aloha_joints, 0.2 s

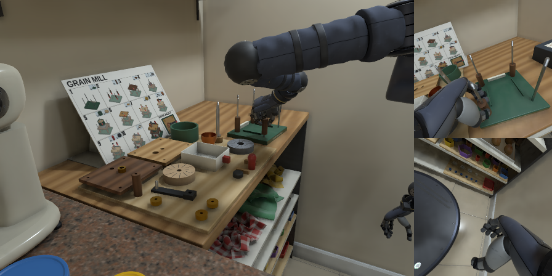R joints -24 12 -8 49 26 -10 -12, 96 -290 488, -37 0 -93, 93 0 -37, 60, tips 15 9 125, 21 84 126, 4 85 125, -12 85 122, -28 87 109. L joints 74 46 -104 124 20 -73 123, 497 117 978, 18 -32 -93, -93 -36 -5, 13, tips 14 -32 124, 24 -58 124, 6 -61 125, -10 -43 55, -22 -42 51. Torso joints 800. Camera -156 956 1308, 71 -61 -35, -65 -76 -1
[1.300, 0.803, -1.811, 2.169, 0.352, -1.270, 2.149, 0.13, 0.014, -0.032, 0.124, 0.024, -0.058, 0.124, 0.006, -0.061, 0.125, -0.010, -0.043, 0.055, -0.022, -0.042, 0.051, -0.414, 0.206, -0.133, 0.860, 0.450, -0.175, -0.208, 0.63, 0.015, 0.009, 0.125, 0.021, 0.084, 0.126, 0.004, 0.085, 0.125, -0.012, 0.085, 0.122, -0.028, 0.087, 0.109, 0.800]

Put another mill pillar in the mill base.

[1.277, 0.797, -1.824, 2.148, 0.319, -1.256, 2.164, 0.00, 0.015, -0.046, 0.119, 0.023, -0.053, 0.123, 0.006, -0.053, 0.121, -0.011, -0.042, 0.056, -0.022, -0.042, 0.051, -0.416, 0.205, -0.130, 0.862, 0.447, -0.176, -0.209, 0.63, 0.015, 0.009, 0.125, 0.021, 0.084, 0.126, 0.004, 0.084, 0.125, -0.012, 0.085, 0.122, -0.027, 0.087, 0.109, 0.800]
